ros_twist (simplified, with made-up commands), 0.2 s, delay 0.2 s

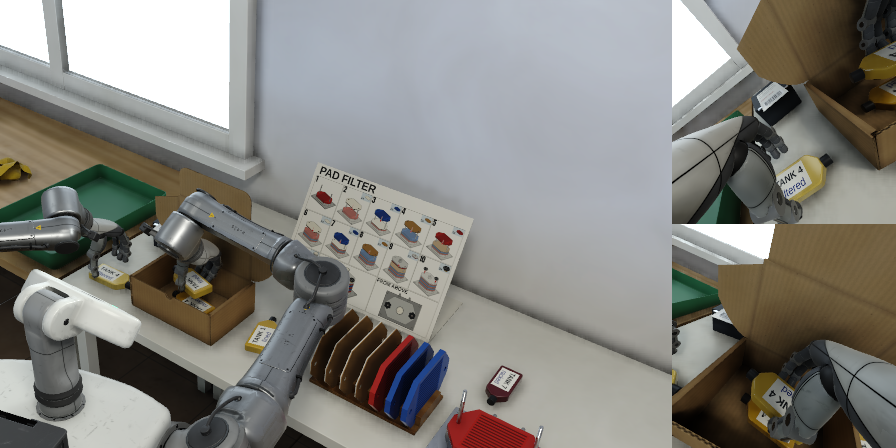R 668 96 88, 6 24 -97, 96 -26 0, 50, tips 13 17 134, 26 85 135, 7 81 135, -11 77 131. L 693 322 48, 0 0 -100, -97 22 0, 70, tips 12 -8 134, 25 -94 135, 7 -94 135, -11 -94 131. Base. Camera -643 -567 1152, 82 21 -53, 29 -95 8

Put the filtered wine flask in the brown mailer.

right_twist: {linear: {x: -0.003, y: 0.000, z: -0.070}, angular: {x: 0.00, y: 0.00, z: 0.00}}
right_gripper: {position: 0.036}
right_thumb: {thumb_x: -0.006, thumb_y: -0.103, thumb_z: 0.020}
right_index: {index_x: 0.009, index_y: 0.076, index_z: 0.014}
right_middle: {middle_x: 0.002, middle_y: 0.026, middle_z: 0.005}
right_ring: {ring_x: 0.000, ring_y: 0.000, ring_z: 0.000}
left_twist: {linear: {x: -0.002, y: -0.002, z: -0.027}, angular: {x: 0.00, y: 0.00, z: 0.00}}
left_gripper: {position: 0.044}
left_thumb: {thumb_x: 0.008, thumb_y: -0.029, thumb_z: -0.002}
left_index: {index_x: 0.000, index_y: 0.035, index_z: -0.001}
left_middle: {middle_x: 0.000, middle_y: 0.037, middle_z: 0.000}
left_ring: {ring_x: 0.000, ring_y: 0.037, ring_z: 0.000}
cmd_vel: {linear: {x: 0.000, y: 0.000}, angular: {z: 0.00}}
